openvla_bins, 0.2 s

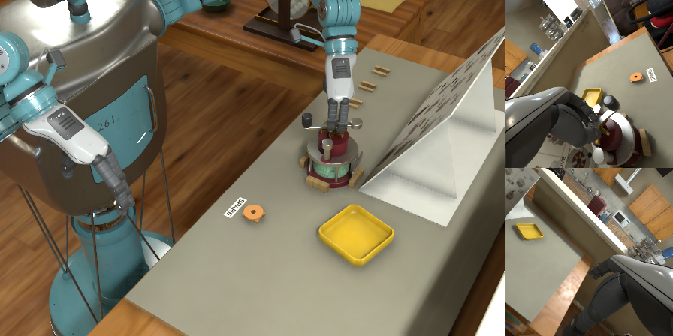R -228 28 902, 3 73 68, 83 36 -42, 96, tips 15 -12 123, 21 106 124, 4 106 125. L 167 -94 1258, 4 73 68, -7 -68 73, 12, tips 16 -33 124, 24 -60 125, 7 -59 126. Base. Camera 944, -3 -73 -68

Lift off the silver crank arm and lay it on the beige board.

128 128 128 128 128 128 255 128 128 128 128 128 128 128 128 128 128 126 126 128 128 128 0 128 128 128 128 128 128 128 128 128 128 128 128
